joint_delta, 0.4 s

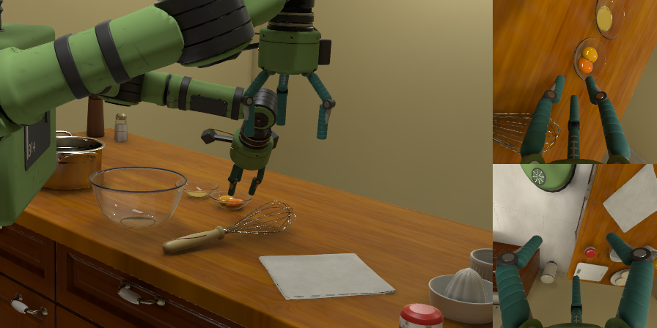R joints 112 6 -88 75 -70 100 -109, 464 33 1208, 0 0 -100, 0 100 0, 102. L joints 57 70 -65 81 50 -96 23, 429 597 975, -13 53 -84, -20 81 55, 39. Torso joints 806. Camera 362 -1074 1433, 4 97 -24, 100 -3 5

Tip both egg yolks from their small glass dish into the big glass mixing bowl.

R500500500500500500500501 L472491493447494558485491
